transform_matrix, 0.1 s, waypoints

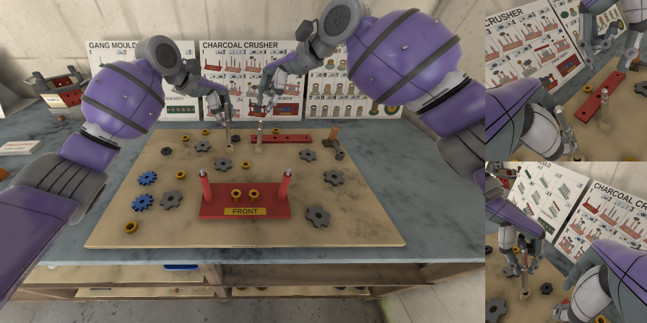R 628 -60 186, -17 29 -94, 88 47 -1, 12, tips 15 28 125, 15 66 125, 6 44 75, -10 40 66. L 630 46 132, -17 -30 -94, -87 49 0, 1, tips 15 -35 124, 17 -58 125, 7 -44 64, -10 -42 57. Base. Head 0 45. Camera 187 0 407, 71 0 -71, 0 -100 0
right matrix: -0.442 0.881 -0.169 0.628 0.830 0.473 0.295 -0.060 0.340 -0.010 -0.940 0.186; gripper: 0.012; thumb: 0.015 0.028 0.125; index: 0.015 0.066 0.125; middle: 0.006 0.044 0.075; ring: -0.010 0.040 0.066
left matrix: -0.463 -0.869 -0.174 0.630 -0.817 0.495 -0.298 0.046 0.344 0.004 -0.939 0.132; gripper: 0.001; thumb: 0.015 -0.035 0.124; index: 0.017 -0.058 0.125; middle: 0.007 -0.044 0.064; ring: -0.010 -0.042 0.057
base: 0.000 0.000 0.000
head: -0.001 0.786

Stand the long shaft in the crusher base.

right matrix: -0.446 0.880 -0.164 0.628 0.825 0.475 0.304 -0.060 0.346 0.000 -0.938 0.186; thumb: 0.015 0.027 0.125; middle: 0.006 0.044 0.074
left matrix: -0.462 -0.870 -0.171 0.589 -0.818 0.493 -0.296 0.040 0.341 0.003 -0.940 0.145; gripper: 0.000; thumb: 0.017 -0.051 0.118; index: 0.019 -0.043 0.119; ring: -0.010 -0.042 0.056
head: -0.005 0.786
